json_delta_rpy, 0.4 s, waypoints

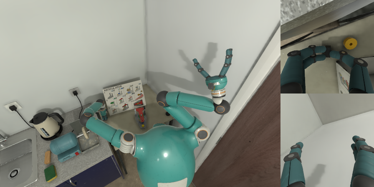R 129 -207 1682, 63 14 77, -56 -61 56, 126, tips 0 -75 146, 12 74 147, -12 74 147. L 490 452 860, 0 0 -100, 100 -4 0, 8, tips 0 14 129, 12 -11 130, -12 -11 130. Base. Camera -383 168 2045, 69 -6 -72, -14 -99 -5

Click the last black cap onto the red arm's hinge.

{"right": {"position": {"x": 0.3, "y": 0.1, "z": 0.0}, "index": {"index_x": 0.0, "index_y": -0.1, "index_z": 0.0}, "middle": {"middle_x": 0.0, "middle_y": -0.1, "middle_z": 0.0}}, "left": {"position": {"x": -1.2, "y": 0.1, "z": 16.7}, "grip": 0.00, "thumb": {"thumb_x": 0.0, "thumb_y": -7.1, "thumb_z": -3.9}, "index": {"index_x": 0.0, "index_y": 6.0, "index_z": -2.9}, "middle": {"middle_x": 0.0, "middle_y": 5.0, "middle_z": -2.9}}}
